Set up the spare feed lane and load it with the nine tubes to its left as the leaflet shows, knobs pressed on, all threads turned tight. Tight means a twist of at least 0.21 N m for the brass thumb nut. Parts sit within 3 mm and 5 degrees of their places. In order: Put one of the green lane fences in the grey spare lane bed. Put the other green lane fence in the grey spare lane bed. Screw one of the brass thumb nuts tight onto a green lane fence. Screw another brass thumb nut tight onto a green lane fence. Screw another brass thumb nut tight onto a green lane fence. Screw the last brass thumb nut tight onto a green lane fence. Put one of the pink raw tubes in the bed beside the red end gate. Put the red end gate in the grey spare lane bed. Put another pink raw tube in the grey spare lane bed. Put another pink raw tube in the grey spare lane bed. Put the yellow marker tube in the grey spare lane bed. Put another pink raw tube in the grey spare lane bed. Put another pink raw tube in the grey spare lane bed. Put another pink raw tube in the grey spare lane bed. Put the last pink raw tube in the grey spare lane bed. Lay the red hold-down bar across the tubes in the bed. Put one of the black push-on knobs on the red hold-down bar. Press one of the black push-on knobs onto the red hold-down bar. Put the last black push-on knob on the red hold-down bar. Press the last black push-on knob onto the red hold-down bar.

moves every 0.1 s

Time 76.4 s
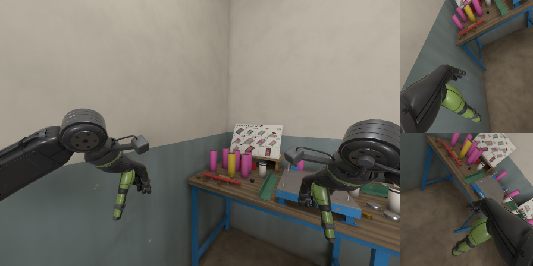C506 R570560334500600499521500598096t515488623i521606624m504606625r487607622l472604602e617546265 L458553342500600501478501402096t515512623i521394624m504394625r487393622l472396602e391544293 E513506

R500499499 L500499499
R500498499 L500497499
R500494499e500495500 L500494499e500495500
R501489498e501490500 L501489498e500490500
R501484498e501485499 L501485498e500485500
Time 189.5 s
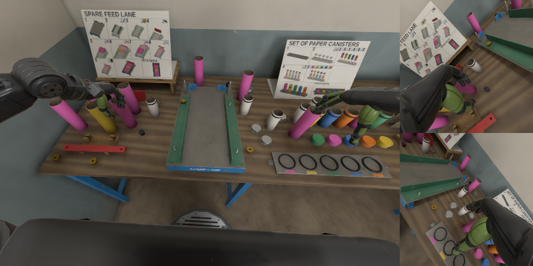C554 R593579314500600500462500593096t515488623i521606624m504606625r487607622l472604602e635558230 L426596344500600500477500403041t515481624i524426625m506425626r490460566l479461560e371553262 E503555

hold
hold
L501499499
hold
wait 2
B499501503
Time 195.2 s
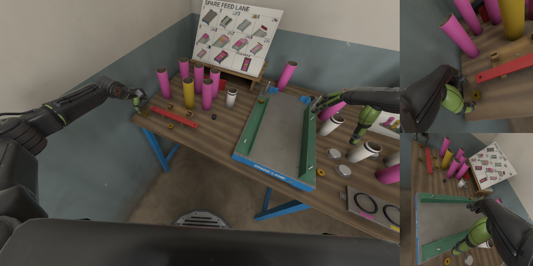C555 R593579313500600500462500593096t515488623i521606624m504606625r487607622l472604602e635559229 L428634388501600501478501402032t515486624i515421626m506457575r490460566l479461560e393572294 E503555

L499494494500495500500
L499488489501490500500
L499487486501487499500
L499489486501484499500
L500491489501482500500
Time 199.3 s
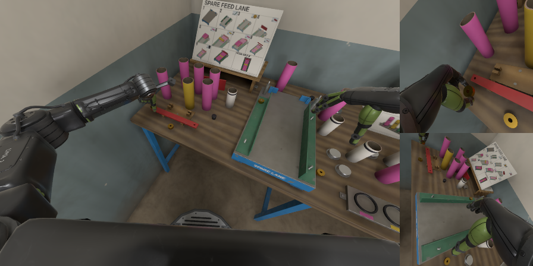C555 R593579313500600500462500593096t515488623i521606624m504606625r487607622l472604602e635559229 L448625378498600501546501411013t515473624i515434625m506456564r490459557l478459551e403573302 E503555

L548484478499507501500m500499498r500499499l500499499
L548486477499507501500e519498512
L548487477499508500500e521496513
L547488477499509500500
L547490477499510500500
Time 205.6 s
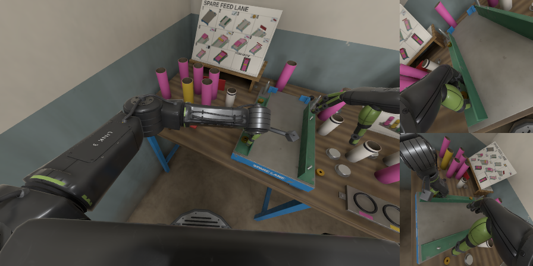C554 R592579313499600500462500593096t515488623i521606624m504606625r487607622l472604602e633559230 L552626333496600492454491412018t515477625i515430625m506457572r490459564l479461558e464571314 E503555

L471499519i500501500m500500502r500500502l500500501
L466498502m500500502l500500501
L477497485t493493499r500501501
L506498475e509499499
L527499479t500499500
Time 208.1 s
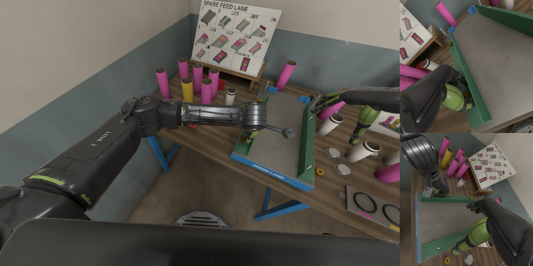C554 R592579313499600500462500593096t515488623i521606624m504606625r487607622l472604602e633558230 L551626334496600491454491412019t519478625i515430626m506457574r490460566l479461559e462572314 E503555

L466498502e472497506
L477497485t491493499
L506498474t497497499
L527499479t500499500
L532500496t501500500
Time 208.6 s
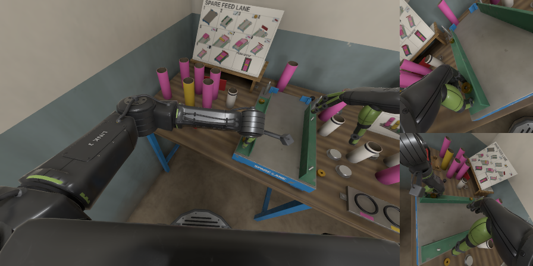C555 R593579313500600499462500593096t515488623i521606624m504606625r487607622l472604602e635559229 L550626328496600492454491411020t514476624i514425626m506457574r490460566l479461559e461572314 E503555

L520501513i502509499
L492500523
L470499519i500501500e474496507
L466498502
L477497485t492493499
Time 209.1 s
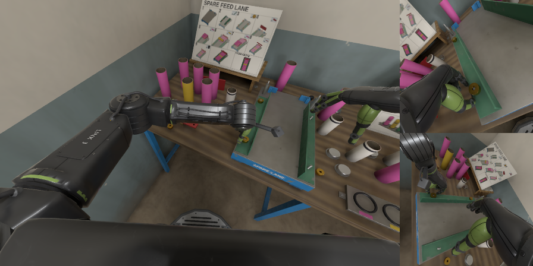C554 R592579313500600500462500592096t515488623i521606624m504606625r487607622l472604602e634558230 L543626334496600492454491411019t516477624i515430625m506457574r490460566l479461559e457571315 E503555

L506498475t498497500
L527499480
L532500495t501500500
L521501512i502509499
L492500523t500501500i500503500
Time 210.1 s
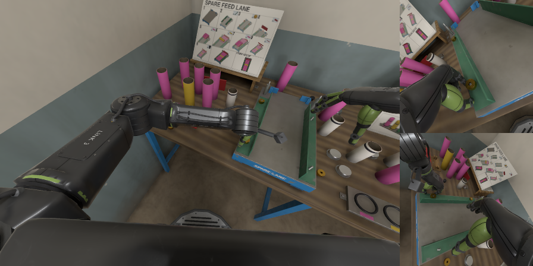C555 R593579313500600499462501593096t515488623i521606624m504606625r487607622l472604602e635558229 L546626330496600493455492411020t514476625i514425626m506457574r490460566l479461559e458572315 E503555

L532500495t501500500
L520501513i502509499
L492500524
L470499519i500501500e474496507
L466498502i500499500
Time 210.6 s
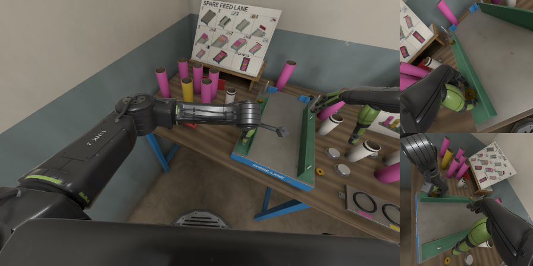C554 R592579313500600500462500593096t515488623i521606624m504606625r487607622l472604602e633558230 L548626335496600491454491412023t522482625i515431625m506457574r490460566l479461559e459572315 E503555

L477497485t492493499
L506498474t498497499
L527499479t500499500
L532500496i501503500
L523501512i502510499
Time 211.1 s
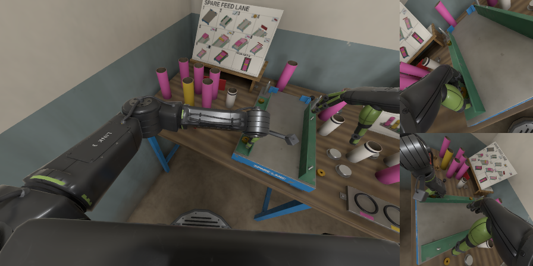C555 R592579313500600500462500593096t515488623i521606624m504606625r487607622l472604602e634559229 L552626330496600492454491411018t515476624i515429626m506457574r490460566l479461559e464572313 E503555

L508500515i500504500
Li500501500
hold
L499499500
L497499501i500499500
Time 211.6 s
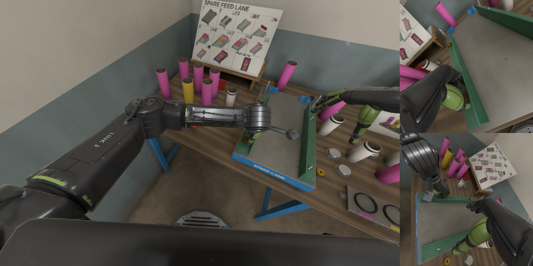C555 R592579313500600500462500593096t515488623i521606624m504606625r487607622l472604602e634558230 L554626333496600492454491412018t516477625i515431626m506457574r490460566l479461559e466572313 E503555

L483499508e486495505
L469499512e472496507
L467498500t493498499
L477497485500500500500t490493498
L505498475t497497499
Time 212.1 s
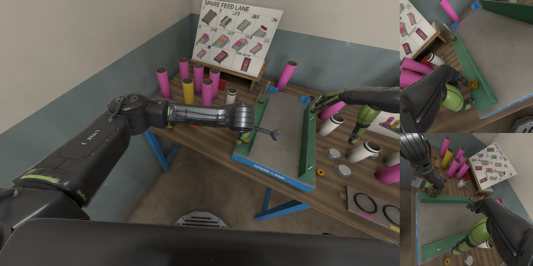C555 R592579313500600499462501592096t515488623i521606624m504606625r487607622l472604602e635558230 L543626331497600492454491412018t513476624i515430626m506457574r490460566l479461559e456572315 E503555

L527499479t501500500
L532500495
L520501513i502509499
L492500523e494496503
L471499519i500501500e475495507
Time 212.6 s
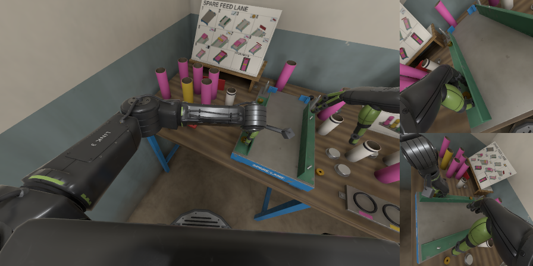C554 R592579313500600500462500593096t515488623i521606624m504606625r487607622l472604602e633558230 L549626334496600491454490412022t521480625i515430625m506457574r490460566l479461559e462572314 E503555

L466498502
L477497485t492493499
L506498474t498497500
L528499479
L532500496t501500500
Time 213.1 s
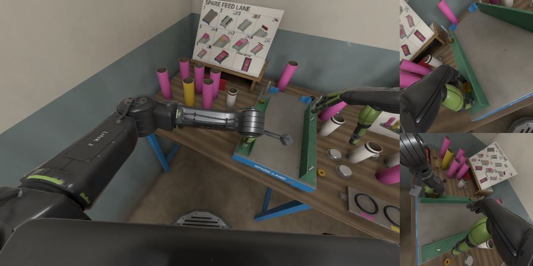C555 R593579313500600499462500593096t515488623i521606624m504606625r487607622l472604602e635559229 L550626328496600492454491412020t514476624i514425626m506457574r490460566l479461559e461572314 E503555

L520501513i502509499
L492500523
L470499518i500501500e475498506
L466498502e472497506
L477497485t492493499
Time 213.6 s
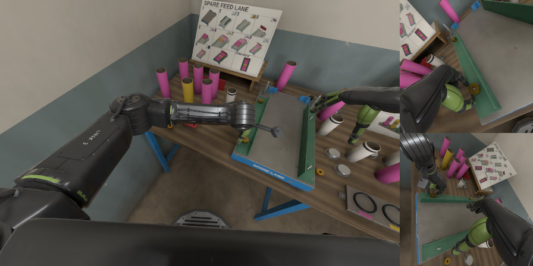C554 R592579313500600500462500592096t515488623i521606624m504606625r487607622l472604602e634558230 L543626334497600492454491412019t516477624i515430626m506457574r490460566l479461559e457572315 E503555

L506498475t498497500
L528499479t500499500
L532500495
L520501513t501501500i502509499
L492500524
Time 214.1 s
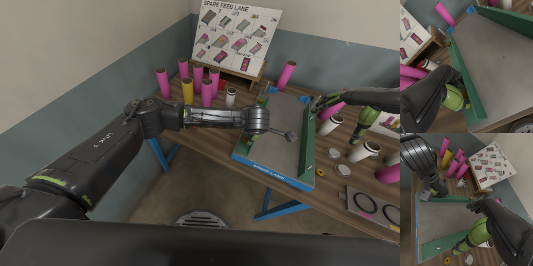C554 R592579313499600500462500593096t515488623i521606624m504606625r487607622l472604602e633559230 L552627333496600491454490412018t516476624i515430625m506457574r490460566l479461559e464573313 E503555

L471499519i500501500e475495507
L467498502t496498500e473497506
L477497485t492493499i500499500
L506498474
L527499479t500499500
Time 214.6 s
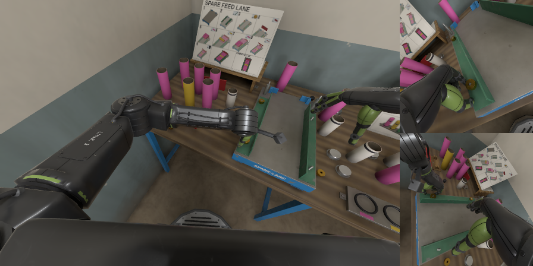C555 R592579313500600499462501593096t515488623i521606624m504606625r487607622l472604602e635558229 L546626329496600492455491411021t514476624i513424626m506457574r490460566l479461559e458573314 E503555

L532500495t501500500i501503500
L520501513i502510499
L492500524i500504500
L471499519i500501500e475496507
L466498502
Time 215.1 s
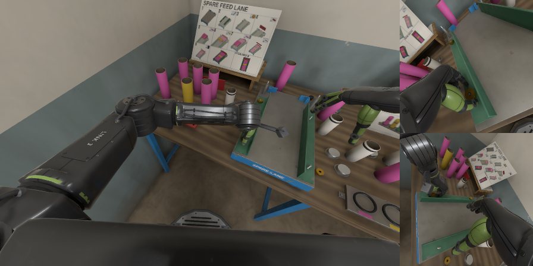C554 R592579313500600500462500593096t515488623i521606624m504606625r487607622l472604602e634558230 L546626336496600492454491412022t519481625i515431626m506457574r490460566l479461559e459572315 E503555

L477497485t492493499
L506498475i500499500
L527499479t500499500
L532500495
L520500513i502510499
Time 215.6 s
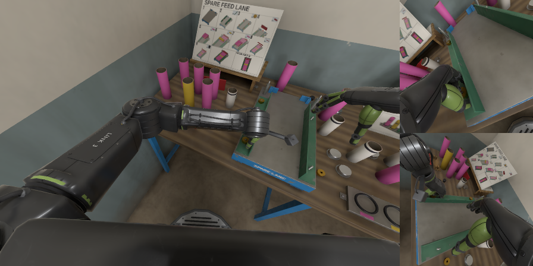C555 R592579313500600500462500593096t515488623i521606624m504606625r487607622l472604602e634559229 L552627330496600492454491412018t515476624i515428626m506457574r490460566l479461559e464573313 E503555

L492500523i500504499
L471499519e475497506
L466498502t496499500i499500500e472497506
L476497486t491495499i500499500e482499503
L505498475t497497499e509502498
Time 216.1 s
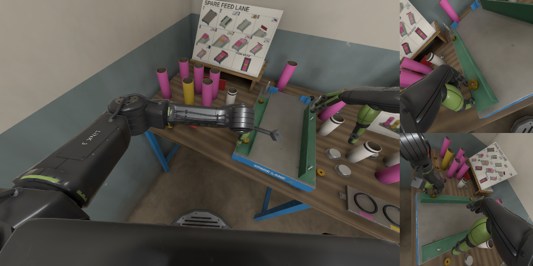C555 R592579313500600499462501592096t515488623i521606624m504606625r487607622l472604602e635558230 L544626331497600492454491412018t515476624i515430625m506457574r490460566l479461559e456572315 E503555

L527499479e529501495
L532500496i501503500
L521501512i502510500
L492500523t500501500i500504500
L470499519i500501500
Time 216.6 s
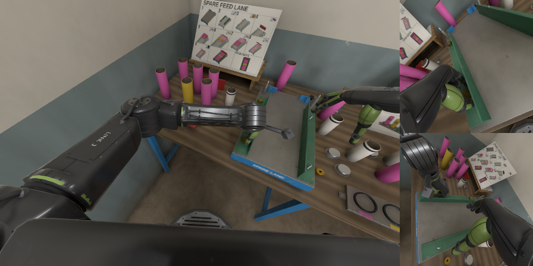C554 R592579313499600500462500593096t515488623i521606624m504606625r487607622l472604602e633558230 L549627334496600491454490412021t522479624i515431625m506457574r490460566l479461559e462572314 E503555

L466498502
L477497485t492494500
L506497475
L527498480t500499500e530498495
L532500496
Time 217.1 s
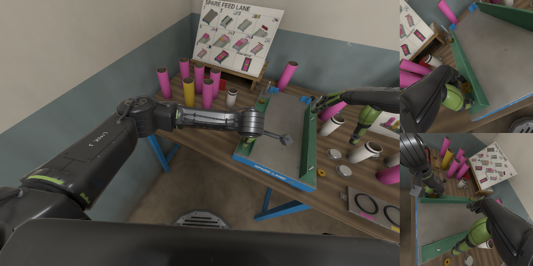C555 R593579313500600500462500593096t515488623i521606624m504606625r487607622l472604602e635559229 L550626328496600492454491412020t514476624i514425626m506457574r490460566l479461559e461573313 E503555

L521501512i502510499
L492501523i500503500
L470499519
L466498502
L476497485t491494499e483500503
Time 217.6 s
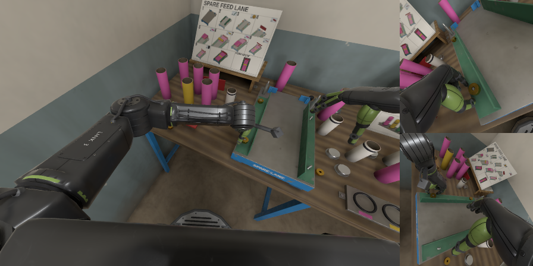C554 R592579313500600500462500592096t515488623i521606624m504606625r487607622l472604602e634558230 L543627334497600492454491412019t516478624i515430626m506457574r490460566l479461559e457573315 E503555

L505497475e509499499
L527498480t500499500e530500495
L533500496e531499494
L521501512
L492500523
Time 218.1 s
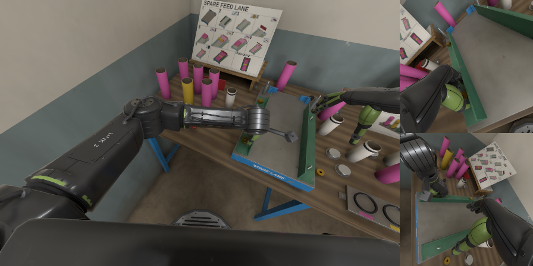C554 R592579313499600500462500593096t515488623i521606624m504606625r487607622l472604602e633559230 L552627332496600491454490412018t515476624i515430626m506457574r490460566l479461559e464572313 E503555

L471499520
L471498508
L483496497t491494499
L501492490
L509489491
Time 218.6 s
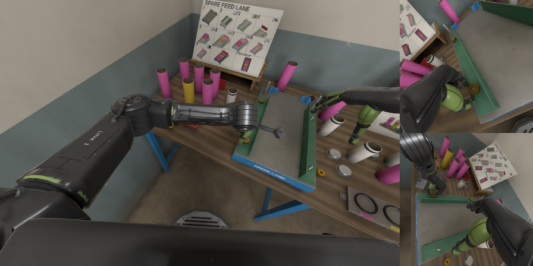C555 R592579313500600499462501593096t515488623i521606624m504606625r487607622l472604602e635558229 L546625333497600492454491412018t514476624i515430626m506457574r490460566l479461559e458572314 E503555

L509489494t501500500
L505492496t501500500
L502496498
L499498499
hold
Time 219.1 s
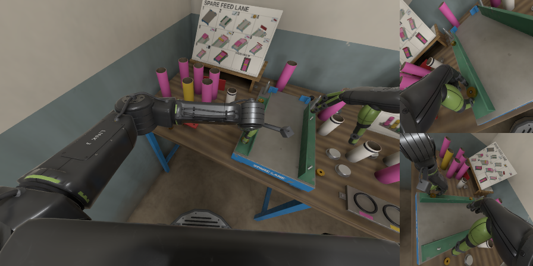C555 R592579313500600500462500593096t515488623i521606624m504606625r487607622l472604602e634558230 L548622332496600492454491412017t515476624i515430626m506457574r490460566l479461559e460571315 E503555

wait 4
L499499498
hold
hold
hold
Lt500501500i500498500m500500501
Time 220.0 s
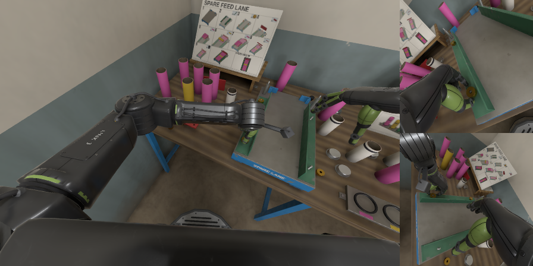C555 R592579313500600500462500593096t515488623i521606624m504606625r487607622l472604602e634558230 L548622332496600492454491412017t515476624i515430626m506457574r490460566l479461559e460571315 E503555

Lt500509501i501489501m499500511
Lt500521502i503478501m498485535
Lt500529500i506471499m497456547
Lt500526497i507477497m499442535
Li506487497m502459515
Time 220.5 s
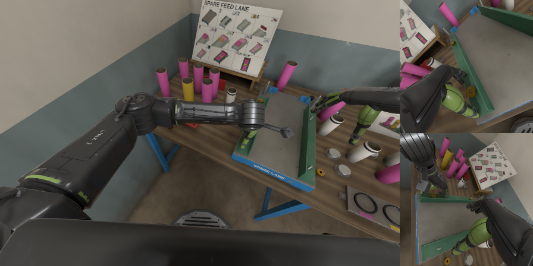C555 R592579313500600500462500593096t515488623i521606624m504606625r487607622l472604602e634558230 L548622332496600492454491412082t515505625i521399626m504417624r490460566l479461559e460571315 E503555

Lt500507498m503477501
hold
hold
L499500499500498500500t500490502i500508502m500506500
L499500499500496500500t500483501i500516501m500512500
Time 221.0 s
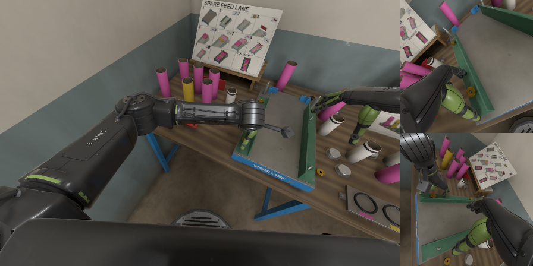C555 R592579313500600500462500593096t515488623i521606624m504606625r487607622l472604602e634558230 L548622332496600492455491411096t515510624i524396625m507396625r490460566l479461559e460571315 E503555

L499500499501494501500t500485501i500515501m500512500
L499500499501493501500t500489500i500510500m500512500e508498499
L499501499500491501500t500487500i500511500m500512500
L499501499500490500500t500487500i500511500m500512500
L499502499501490500500t500489500i500511500m500512500
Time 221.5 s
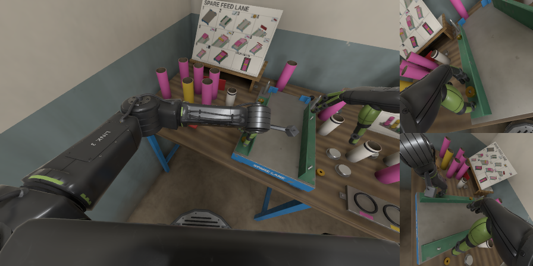C555 R592579313500600500462500593096t515488623i521606624m504606625r487607622l472604602e634558230 L548623332497600491471491405049t515484625i524421626m506419625r490460566l479461559e464571314 E503555

L499502498501490501500t500492500i500505500m500512500
L499501498501490501500t500498500i500506500m500505500
L498501499501490501500t500498500m500504500
L498501499500490501500t500498499
L499501499500490501500t501492499i499504499m500505499r500499498l500500498
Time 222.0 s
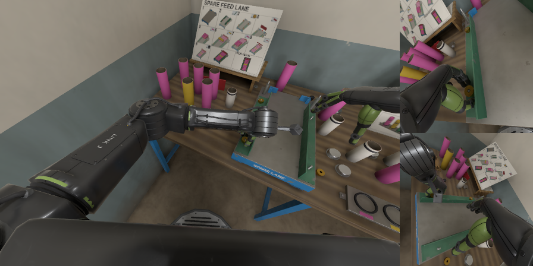C555 R592579313500600500462500593096t515488623i521606624m504606625r487607622l472604602e634558230 L548625332496600491489491401034t515478624i524428626m506429625r490460566l479461559e468573312 E503555

L499501499501491501500t500499500i500501500m500501500r500500501l500500501
L499501499501493501500m500499500r500500501
L499501499500495500500
L499500499500496500500
hold
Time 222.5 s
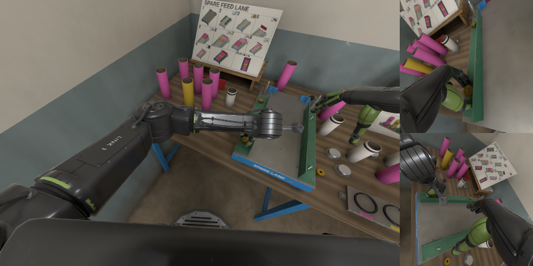C555 R592579313500600500462500593096t515488623i521606624m504606625r487607622l472604602e634558230 L548626332496600492501492400034t515477624i524429626m506429625r490460566l478461560e471574311 E503555

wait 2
Lt500495500i500506500m500505500
hold
Lt500495500i500506500m500505500
Lt500499500i500501499m500505500
Lt500501500m500502500
